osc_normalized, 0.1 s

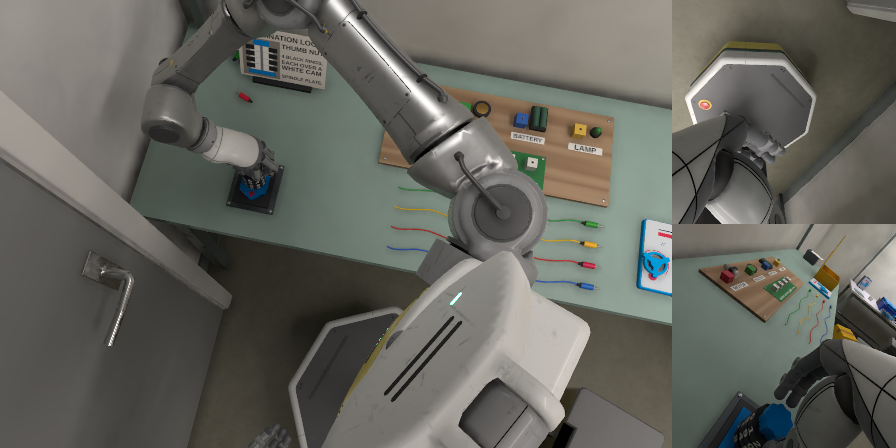R 525 -241 901, 0 0 -100, -93 -37 0, 43, tips 14 21 134, 26 80 135, 7 80 135, -11 43 71. L 216 182 728, -13 -99 2, 16 0 99, 104, tips 9 10 133, 25 -112 135, 6 -113 135, -11 -113 131. Base. Camera 162 35 1920, 14 -25 -96, -85 -52 1

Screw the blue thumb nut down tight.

[0.000, 0.000, 0.000, 0.000, 0.000, 0.000, 0.25, 0.000, 0.021, 0.000, 0.000, -0.019, 0.000, 0.000, -0.019, 0.000, 0.000, 0.000, 0.000, 0.000, 0.000, 0.000, 0.000, 0.000, 0.000, -1.00, 0.000, 0.000, 0.000, 0.000, 0.000, 0.000, 0.000, 0.000, 0.000, 0.000, 0.000, 0.000, 0.000, 0.000, 0.000]
